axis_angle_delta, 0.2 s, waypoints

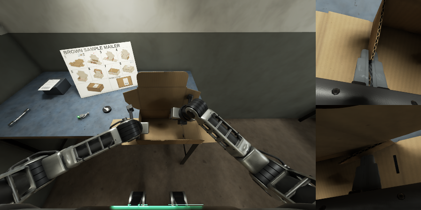R 446 -94 35, 40 22 -89, 1 -97 -24, 0. L 397 95 30, 54 1 -84, 1 -100 0, 2. Base. Head 0 49. Camera 118 0 518, 66 0 -75, 0 -100 0

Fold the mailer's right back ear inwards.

right position: 0.4 0.2 0.0; rotation: 0.70 -0.18 -0.69 0.2; gripper: 0.0
left position: -0.1 0.0 -0.6; rotation: 0.47 -0.22 -0.86 0.2; gripper: 0.0
head: 0.1 0.0
